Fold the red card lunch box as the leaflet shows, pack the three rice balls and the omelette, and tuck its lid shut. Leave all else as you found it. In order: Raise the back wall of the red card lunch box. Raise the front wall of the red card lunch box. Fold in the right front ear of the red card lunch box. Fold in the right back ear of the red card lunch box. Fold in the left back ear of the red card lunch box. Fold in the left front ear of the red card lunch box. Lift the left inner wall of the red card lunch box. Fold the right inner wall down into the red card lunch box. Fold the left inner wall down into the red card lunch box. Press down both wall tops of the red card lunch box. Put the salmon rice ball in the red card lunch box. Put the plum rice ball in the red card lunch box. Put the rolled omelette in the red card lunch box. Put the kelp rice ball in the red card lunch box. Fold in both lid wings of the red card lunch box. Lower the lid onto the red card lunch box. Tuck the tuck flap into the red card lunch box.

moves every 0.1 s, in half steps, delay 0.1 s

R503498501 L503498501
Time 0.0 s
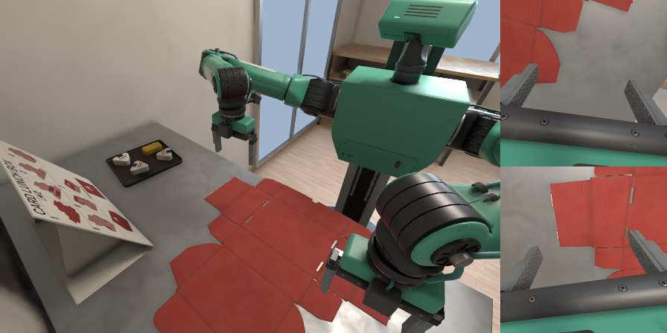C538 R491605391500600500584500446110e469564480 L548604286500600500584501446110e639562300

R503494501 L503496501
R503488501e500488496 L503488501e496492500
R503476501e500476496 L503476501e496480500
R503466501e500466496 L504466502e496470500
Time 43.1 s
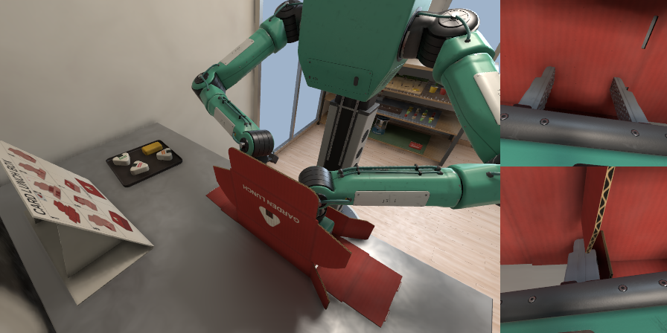C538 R502641368490597478584496446000e466580462 L538643339500600500573500432070e629574332

R516498428482504506500
R504498451
R500498484
hold
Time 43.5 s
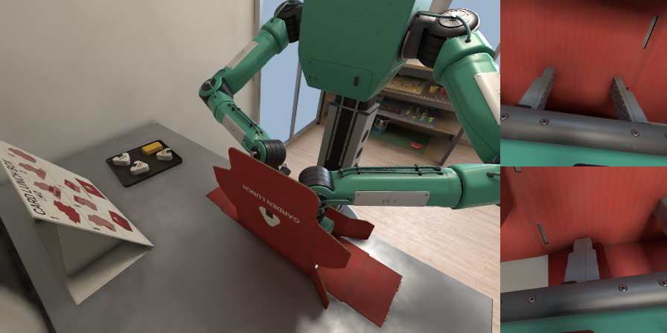C538 R506641354487594469581492441000e472582454 L538643339500600500573500432070e629574332

hold
hold
hold
R501502502
hold
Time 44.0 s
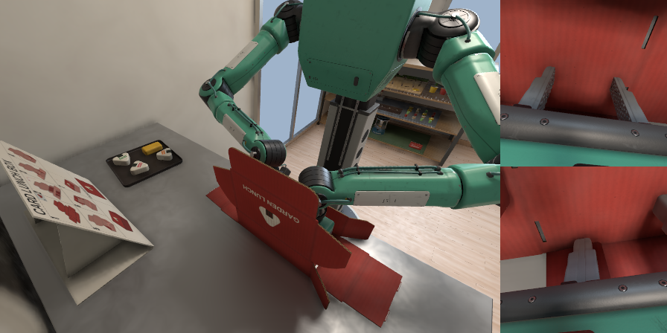C538 R506641354487594468581491442000e472582454 L538643339500600500573500432070e629574332

hold
hold
R496500533505500497500e483496514
R491500565512500493500e471496533
R477500573516502495500e469496539
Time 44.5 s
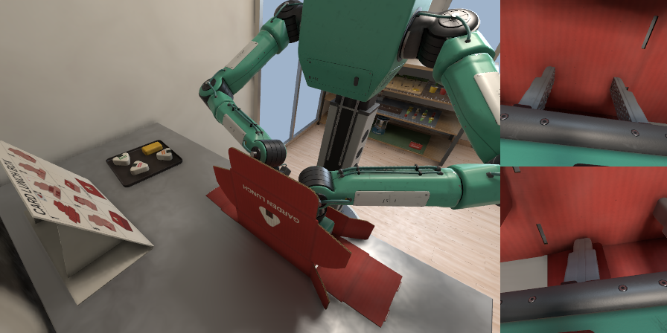C538 R506641357488595470581492442000e471582456 L538643339500600500573500432070e629574332

R466500566517504497510e473492534
R456496556520506495507
R451492551524510489521
R458490563525512488500
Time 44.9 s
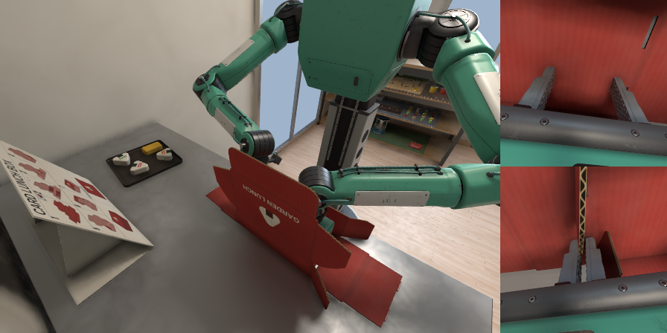C538 R499640372492598484578497438006e464580465 L538643339500600500573500432070e629574332

R470492573524510486538 L507518505499502498491
R481500559517506490500 L514496504
R486508540509504495520 L525474499499506498491
R495514524504502500500 L532460488499522503500
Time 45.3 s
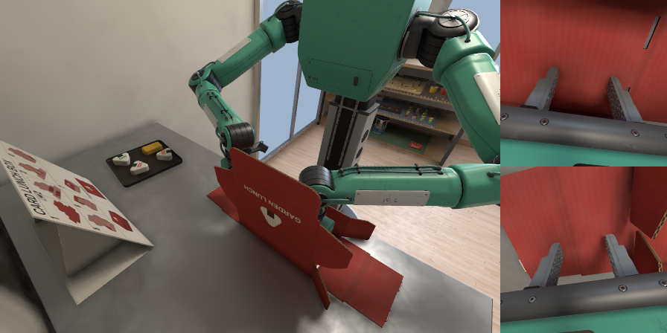C538 R493640384499600498574499433054e460579471 L539643339500600500573500432061e630574332

R500518516 L542464480499538505491
R501522509 L543476475497552506500
R499524503 L543486471497560506491e549468493
R498516501 L544488468497564506500
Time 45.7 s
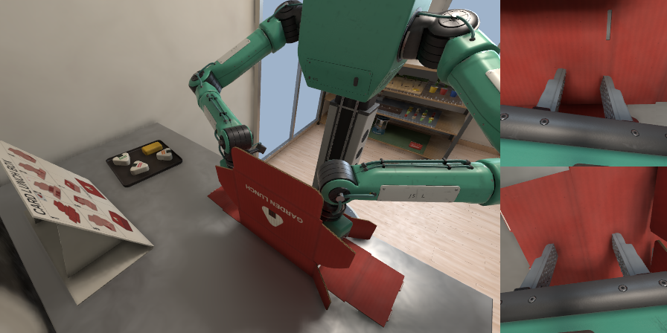C538 R492643387500600500573500432070e460581474 L547636335497600499554501416044e640568330

L545492467497564506490
L541492463497562506500
L538494457495562507490
L533496453493562508500
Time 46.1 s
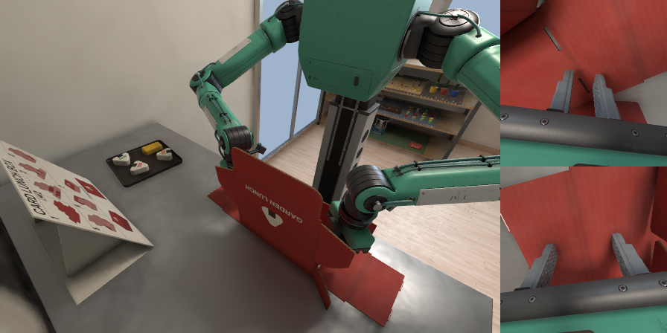C538 R492643387500600500573500432069e460581474 L556634328491600499509500400025e652562330

L532498451494562510493
L528498449494562510500
L523500448494558510493
L508502447496548509500
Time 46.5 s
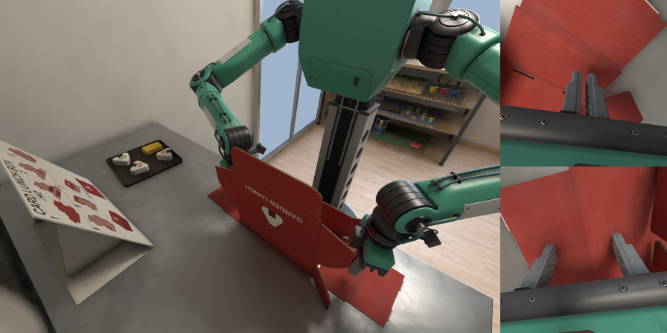C538 R492643387500600500573500432069e460581474 L563634317483599501464495407007e661558331

L494504446499536505500
L474508448502522503500e462504490
L462510446505512504500
L453510446505506504500
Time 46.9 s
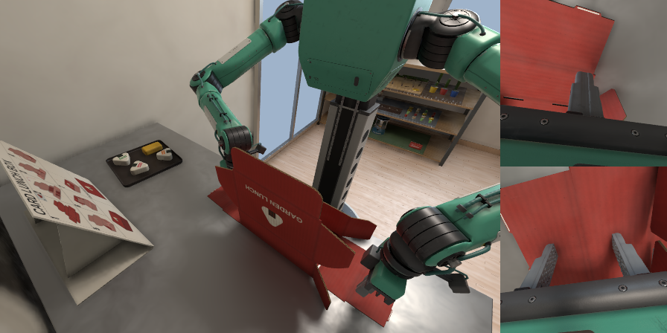C538 R492643387500600500573500432069e460581474 L561635304478597506440492421000e656559330

L449512451506504503500
L442512460510504506500
L436512470514502508500
L431514484517502509500
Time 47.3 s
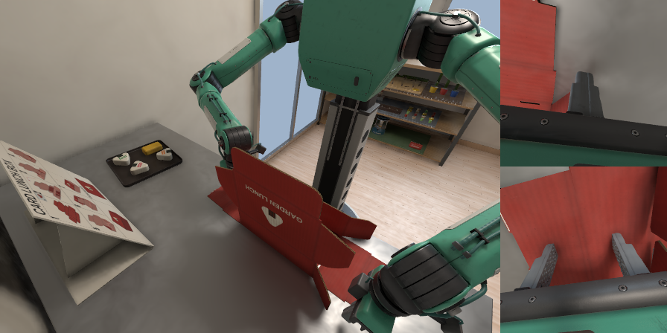C538 R492643387500600500573500432069e460581474 L552638294476596512438494422000e645562329

L430514499520500511500
L441510522522500518500
L461504541519500521500
L503502545502496520500e553512504
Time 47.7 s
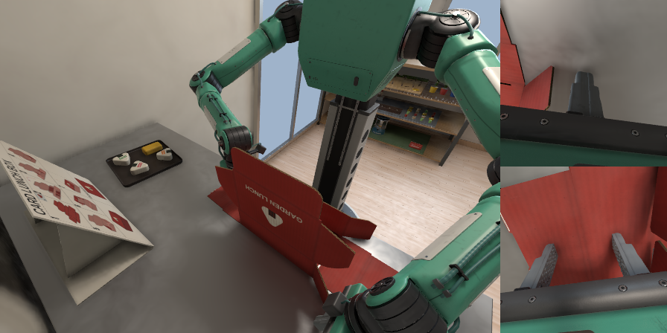C538 R492643387500600500573500432069e460581474 L536641295465589529437501422000e630570331

Re501502497 L538500538487488517500e603496503
L557498534484472512500
L554498534490454506500
L541496534496444500500
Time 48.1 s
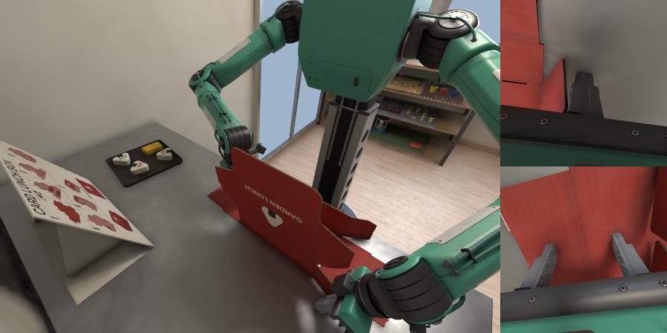C538 R492643387500600500573500432069e460581474 L544641303453587516450489414000e653568332

L530498536501440495500
L521500536508438491500
L516500535511438487500
L511500535509440483500
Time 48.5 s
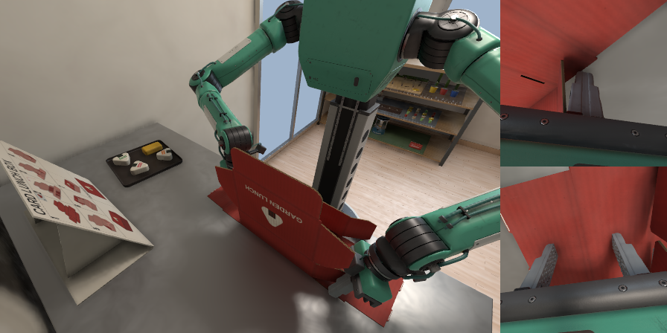C538 R492643387500600500573500432069e460581473 L550641309453588499486491401000e661565333

L507500535510440481500
L501500541512438481500
L494500545514440480500e459514493
L483500551514444485500e450516494
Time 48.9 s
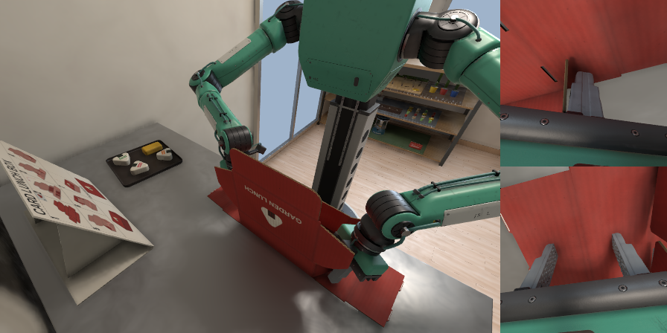C538 R492643387500600500573500432069e460581473 L552641317468594488529498404000e659567333

L471498554514448492500
L455500549513462502500
L438498540506476510500
L426498524499490514500
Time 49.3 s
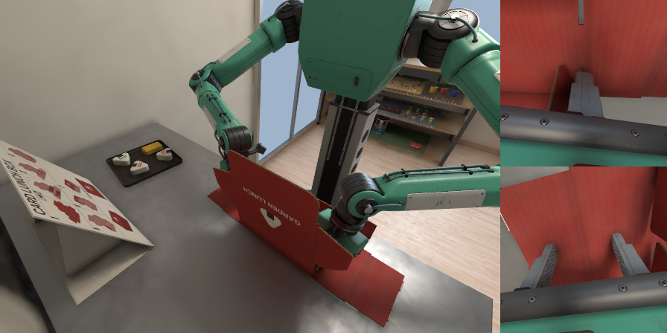C538 R492643387500600500573500432069e460580473 L547641328478597488561504421000e649571333

L427498510493498516500
L453500502494500510500
hold
hold
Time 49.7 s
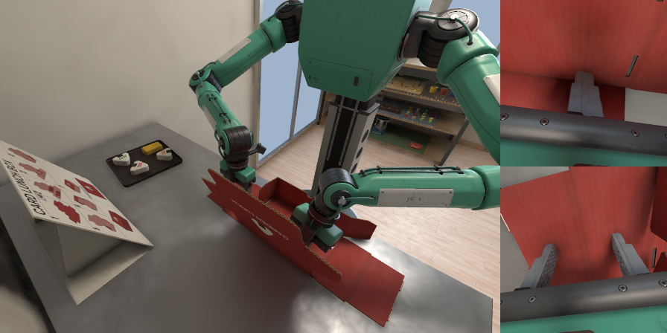C538 R492643387500600500573500432069e460580473 L533641331470594485565508424000e641576334

hold
L500500500
L504500500
L531500501503500494500
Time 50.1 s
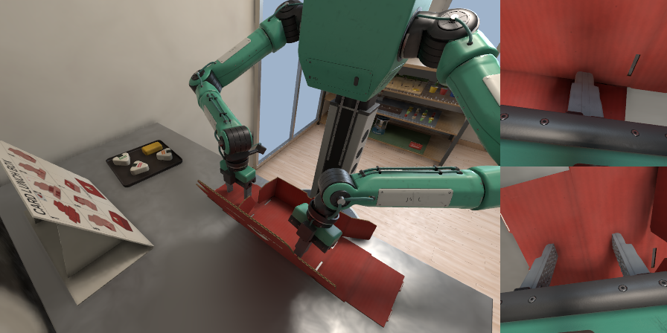C538 R492643387500600500573500432069e460580473 L533641331470594485564509424000e641576334

L557500499507498489500
L567500489507498484500
L567498475504498484500e531474494
L560494463508494482500e520472491
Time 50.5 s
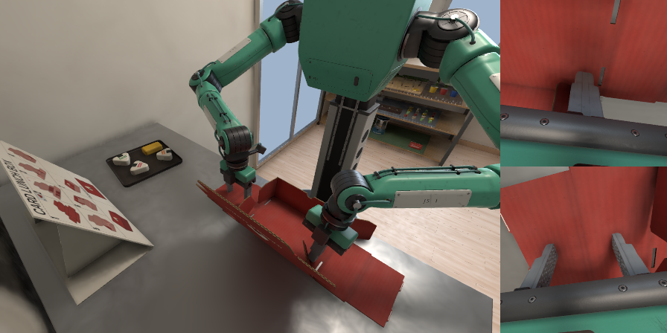C538 R492643387500600500573500432069e460580473 L546641328479597488566505425000e649572333

L559490462511490480500
L578486478513490479500
L603486503513490479500
L614490526512492484500
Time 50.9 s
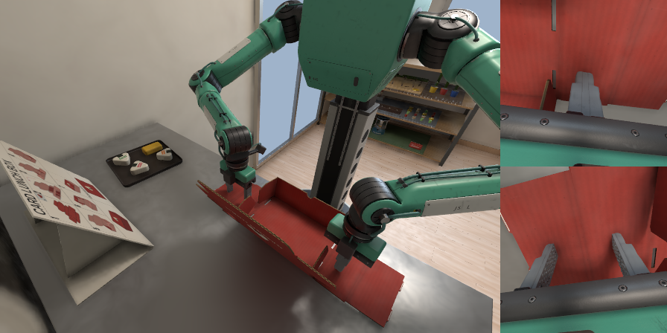C538 R492643387500600500573500432069e460580473 L560639323493600495571502430000e653568332

L614494541507494489500
L604496553503498494500
L592500567
L565506585e553476520
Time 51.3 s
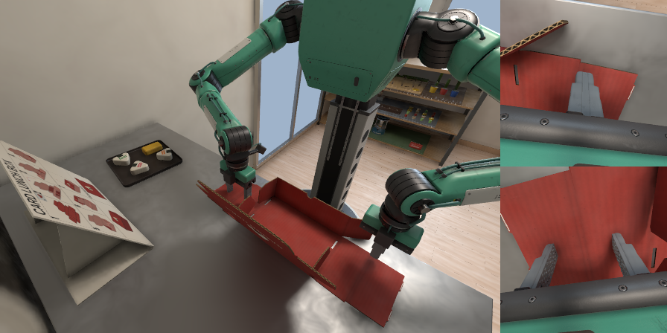C538 R492643387500600500573500432069e460580473 L584637332500600499573500432000e671561336

L537512596e528490512
L495514588
L465514564
L453510518
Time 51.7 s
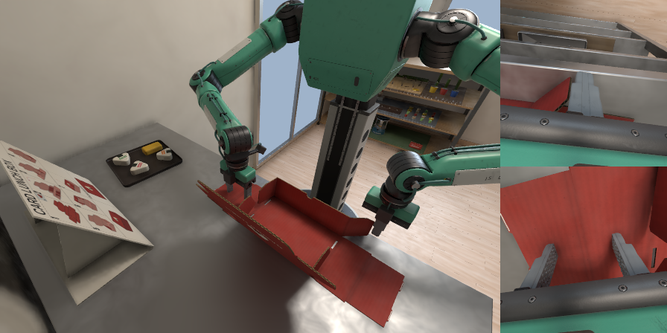C538 R492643387500600500573500432069e460580473 L588641352500600500573500432000e676562338

L456504472
L462502446
L464500438
L455498443
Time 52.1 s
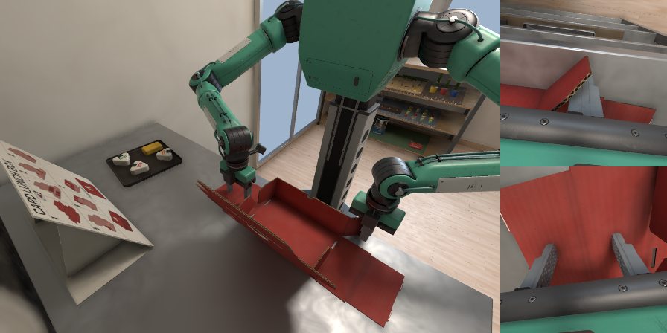C538 R492643387500600500573500432069e460580473 L581642344500600500573500432000e670564336

L446498450
L436498465500500500500
L430498483503500501500
L429498504507500500500e433518488
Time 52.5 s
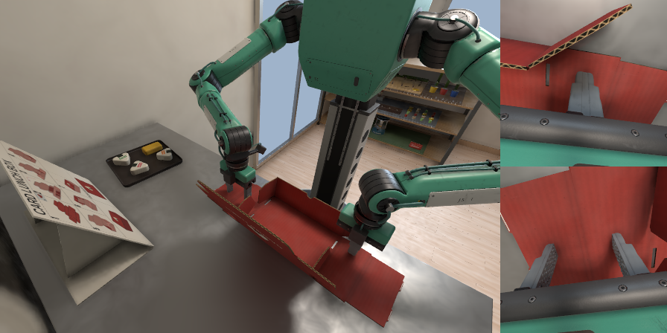C538 R492643387500600500573500432069e460580473 L569641335500600501573500432000e660568334

L430498522511500503500e437514490
L442498543512498505500e450516497
L455498558514498504500e463522503
L474498571511500503500
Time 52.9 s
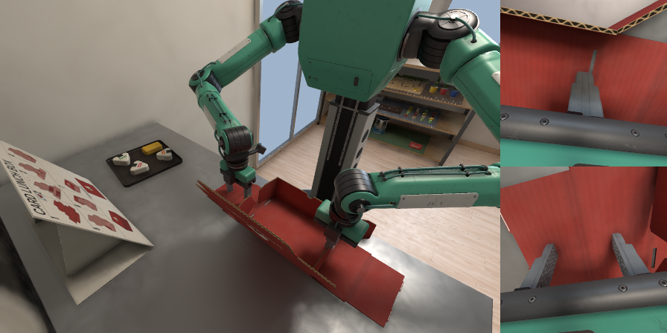C538 R492643387500600500573500432069e460580473 L555641341498600509574507433000e648571332

L487498570508500502500
L496500546505500501500
hold
hold
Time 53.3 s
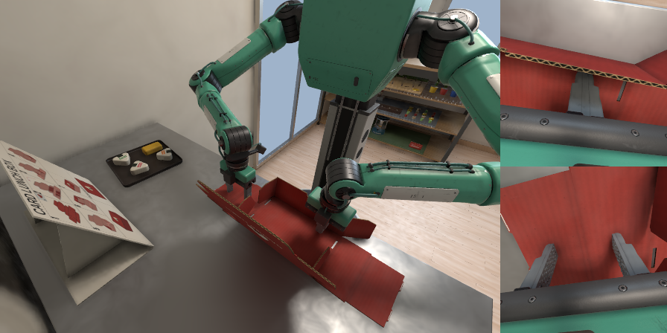C538 R492643387500600500573500432069e460580473 L553641352497599514574512433000e645575333

hold
L503466494495500499500
L509432488489500497500
L515416489486500496500
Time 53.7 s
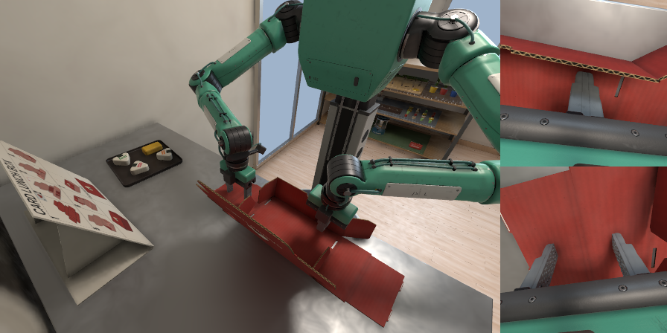C538 R492643387500600500573500432069e460580473 L554634351498599511574509433000e646572332

L519420496486500496500
L525426504487500498500
L537438511489500497500
L551462521494500497500e537472497
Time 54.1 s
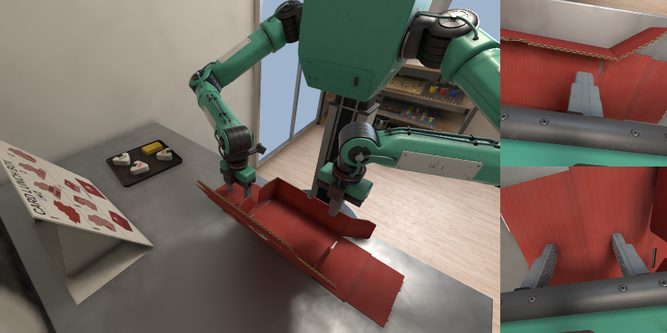C538 R492643387500600500573500432069e460580473 L559618351499600501574501433000e650565330

L565486529
L569508532
L564526530500500500500
L555546524
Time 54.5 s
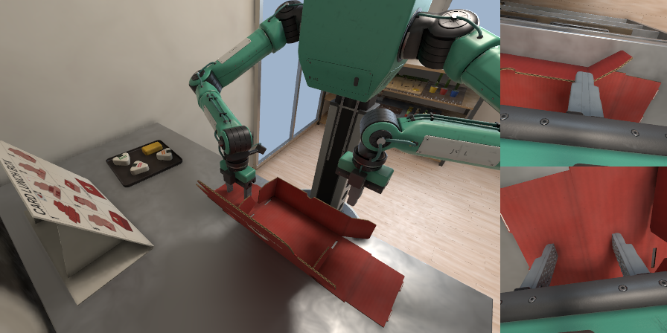C538 R492643387500600500573500432069e460581473 L572618357500600500574500433000e659562331

L546558515
L534566506
L522566499
L516562488
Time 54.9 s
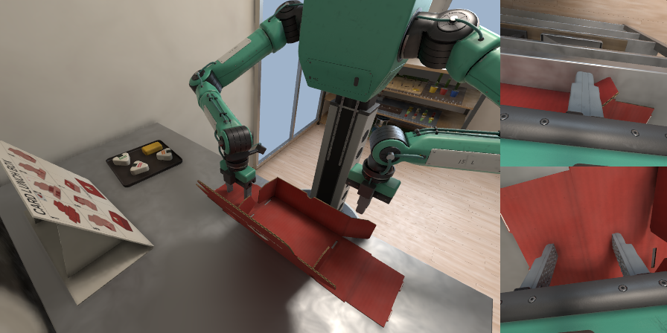C538 R492643387500600500573500432069e460581473 L582633359500600500574500433000e669564336

L512552477
L510534457
L505518441
L490506434e493488492
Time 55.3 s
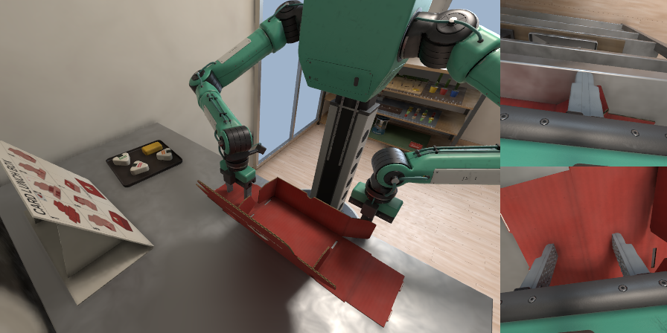C538 R492643387500600500573500432069e460581473 L584641352500600500574500432000e672565337

L474500434
L457498442
L446498450
L434498466500500500500
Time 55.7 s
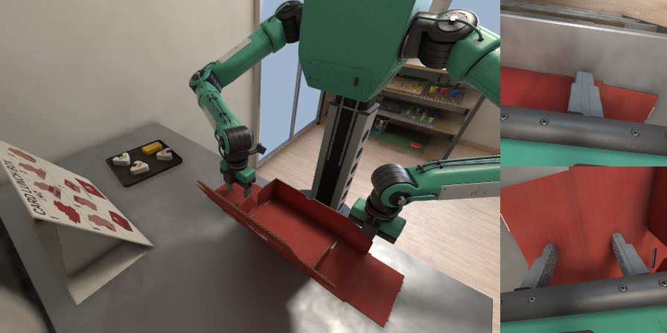C538 R492643387500600500573500432069e460581473 L577641338500600500574500433000e668564335

L430498483503500501500
L427498505507500500500
L432498523510500501500
L440498544512500505500
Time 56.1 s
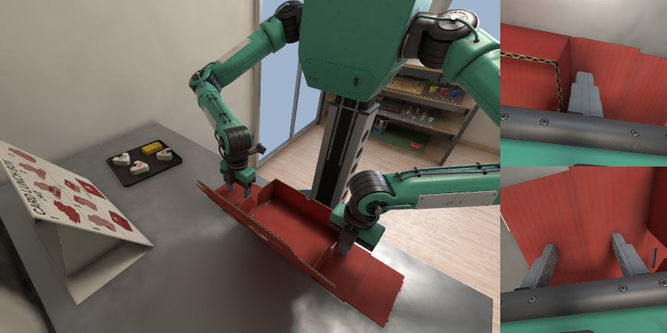C538 R492643387500600500573500432069e460581473 L563641336500600504574503433000e655569333

L452498558512498505500e461516500
L471498570511498503500
L487498570510500501500
L496500549
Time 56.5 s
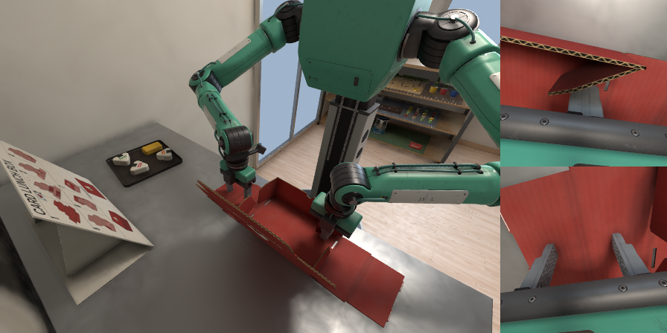C538 R492643387500600500573500432069e460580473 L554641349498599512574510434000e647573333

L499500519503500501500
hold
hold
hold
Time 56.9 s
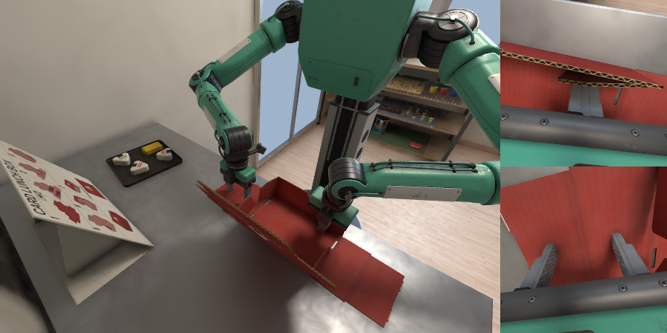C538 R492643387500600500573500432069e460580473 L554641353497599514574512434000e646574333

L501500469497500499500
L506500439492500498500
L519498429489500497500
L531496438487502498510
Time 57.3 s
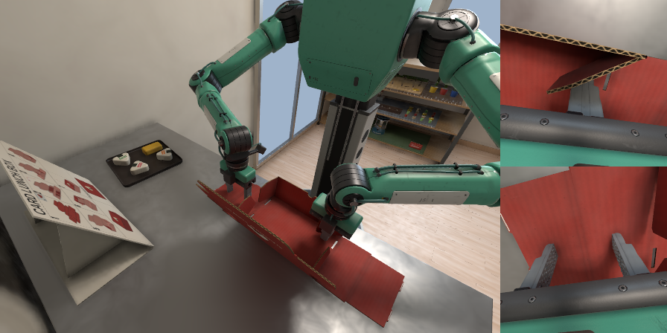C538 R492643387500600500573500432069e460580473 L555641344498599511574509434000e647573333

L545492446487500498507
R499512503 L553486451487500498530
R504488502 L555478438492500498500
R505460501500496500503 L552472422495500499535e540462498
